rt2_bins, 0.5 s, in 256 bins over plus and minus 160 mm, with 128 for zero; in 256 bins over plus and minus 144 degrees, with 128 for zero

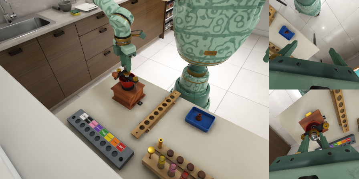R 312 -407 208, 0 1 -100, 76 65 0, 35. L 363 181 308, 0 1 -100, 0 100 1, 110. Base. Camera 917 -271 654, -71 -12 -70, -13 99 -4

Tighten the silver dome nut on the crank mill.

0 128 128 129 128 128 177 174 128 128 128 128 128 128 0 128 128 128
